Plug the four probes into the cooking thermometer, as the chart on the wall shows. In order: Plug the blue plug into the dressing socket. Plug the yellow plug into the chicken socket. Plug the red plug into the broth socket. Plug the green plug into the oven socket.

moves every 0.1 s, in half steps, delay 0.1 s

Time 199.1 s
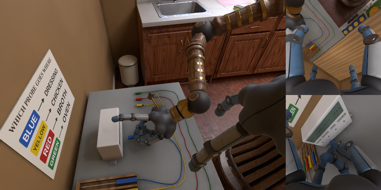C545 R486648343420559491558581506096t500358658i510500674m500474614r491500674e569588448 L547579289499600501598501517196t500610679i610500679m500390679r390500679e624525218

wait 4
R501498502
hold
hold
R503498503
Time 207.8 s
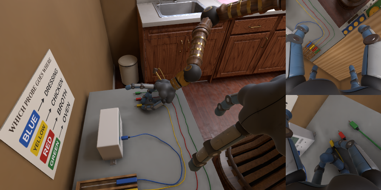C545 R493656394420559490559581507096t500358658i518500679m500474614r483500678e592586492 L547579289499600501598501517196t500610679i610500679m500390679r390500679e624525218

R502498499
hold
Ri493500499r508500498
Ri485500492r515500492
Ri485500492r515500492
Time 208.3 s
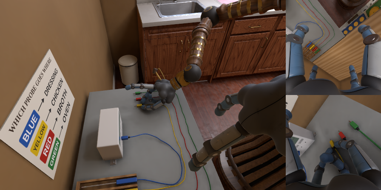C545 R493656394420559490558581507096t500358658i517500679m500474614r484500678e591586492 L547579289499600501598501517196t500610679i610500679m500390679r390500679e624525218

Ri486500491r514500491
Ri486500491r514500491
hold
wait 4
R502480494
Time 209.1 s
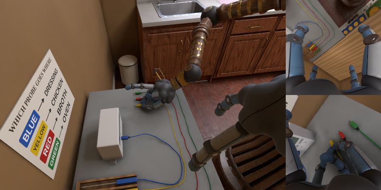C545 R493656394420559490558581507096t500358658i510500676m500474614r491500675e591586492 L547579289499600501598501517196t500610679i610500679m500390679r390500679e624525218

R502462486
R502456471
R501462456
R498474437
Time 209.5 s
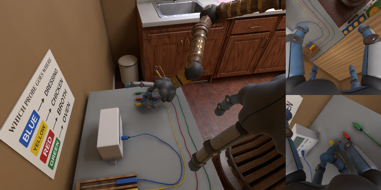C545 R493650391420559490558581507096t500358658i510500676m500474614r491500675e589584491 L547579289499600501598501517196t500610679i610500679m500390679r390500679e624525218

R497486422
R494496415
R491498418
R486502435
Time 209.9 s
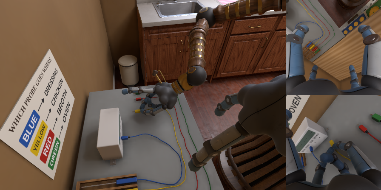C545 R491647375420559490559581507096t500358658i510500676m500474614r491500675e580584479 L547579289499600501598501517196t500610679i610500679m500390679r390500679e624525218

R480502456
R473502477
R473500494
R481498501
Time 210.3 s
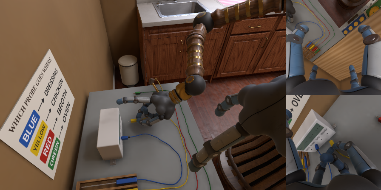C545 R487648364420559491559581507096t500358658i510500676m500474614r491500675e575585468 L547579289499600501598501517196t500610679i610500679m500390679r390500679e624525218

R492498500
hold
hold
hold
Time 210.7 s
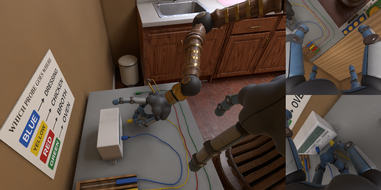C545 R484648364420559490559581507096t500358658i510500676m500474614r491500675e574585467 L547579289499600501598501517196t500610679i610500679m500390679r390500679e624525218

R502498501500502500500
hold
R492498500
R484498499
R484498499
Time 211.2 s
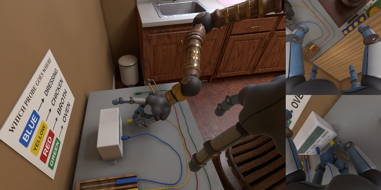C545 R483648364420559491559581506096t500358658i510500676m500474614r491500675e574585466 L547579289499600501598501517196t500610679i610500679m500390679r390500679e624525218

R487498500
R487496500
R487496500
R485496500
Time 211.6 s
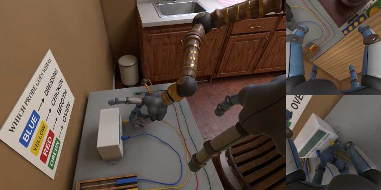C545 R479648363420559491559581506096t500358658i510500676m500474614r491500675e573584465 L547579289499600501598501517196t500610679i610500679m500390679r390500679e624525218

R483496501
R483496501
R483496501
R482496503r514497491
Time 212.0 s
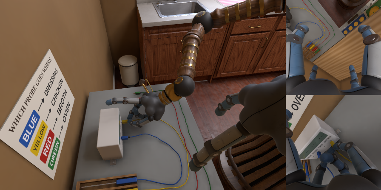C545 R477647363420559491559580506096t500358658i510503675m500474614r491502675e572583464 L547579289499600501598501517196t500610679i610500679m500390679r390500679e624525218

R482498505i486495491
R484500506r514496491
R485496508
R486496506
